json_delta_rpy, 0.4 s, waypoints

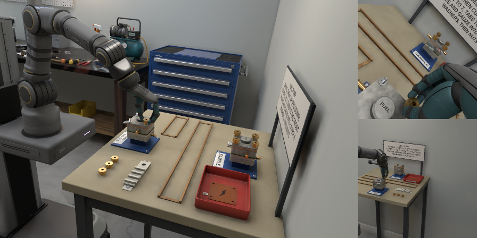R 519 -63 105, -2 6 -100, 100 9 -1, 12, tips 12 26 104, 18 49 105, 3 51 106. Base. Camera 788 -735 420, -22 89 -39, 96 28 9

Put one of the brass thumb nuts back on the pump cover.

{"arm": {"position": {"x": 1.7, "y": -0.5, "z": -0.1}, "rotation": {"roll": 0.2, "pitch": -0.9, "yaw": -48.2}, "grip": 0.00, "thumb": {"thumb_x": 1.0, "thumb_y": 10.7, "thumb_z": -3.0}, "index": {"index_x": -0.5, "index_y": -6.4, "index_z": -2.1}, "middle": {"middle_x": 0.4, "middle_y": -5.2, "middle_z": -1.9}}, "base": {"forward": -0.1, "left": 0.0, "turn_left": 0.0}}
